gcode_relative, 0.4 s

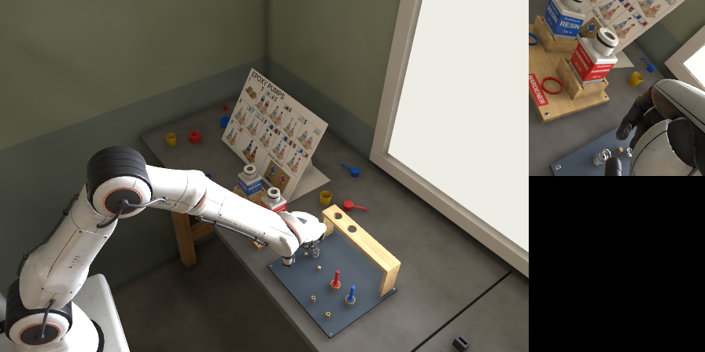R 688 43 874, 4 3 -100, 76 64 5, 15, tips 24 41 155, 24 92 157, 9 62 105, -14 57 94, -31 55 85. Base. Camera 241 -658 1942, 33 65 -68, 89 -46 -1

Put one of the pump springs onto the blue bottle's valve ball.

G91 G1 X-0.3 Y0.8 Z-27.1 A0.0 B0.1 C-0.5 S14.6
